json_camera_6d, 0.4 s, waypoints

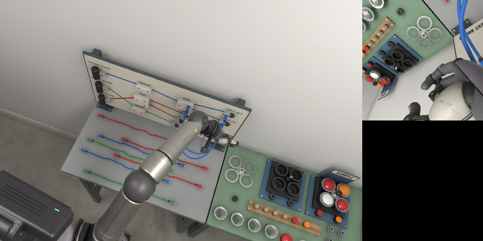R 205 93 1143, 93 37 4, -11 16 98, 13, tips 14 21 91, 14 57 92, 5 37 62, -8 34 56. Base. Camera 1443, 11 -43 -89
{"arm": {"position": [0.205, 0.093, 1.143], "rotation": [-0.351, 0.917, -0.188, -0.109, 0.160, 0.981], "gripper": 0.013, "thumb": [0.014, 0.021, 0.091], "index": [0.014, 0.057, 0.092], "middle": [0.005, 0.037, 0.062], "ring": [-0.008, 0.034, 0.056]}, "base": [0.000, 0.000, 0.000]}

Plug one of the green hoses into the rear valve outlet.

{"arm": {"position": [0.228, 0.200, 1.188], "rotation": [-0.502, 0.810, 0.302, 0.122, -0.279, 0.952], "gripper": 0.014, "thumb": [0.014, 0.021, 0.091], "index": [0.014, 0.057, 0.092], "middle": [0.005, 0.037, 0.062], "ring": [-0.008, 0.034, 0.056]}, "base": [0.000, 0.000, 0.000]}
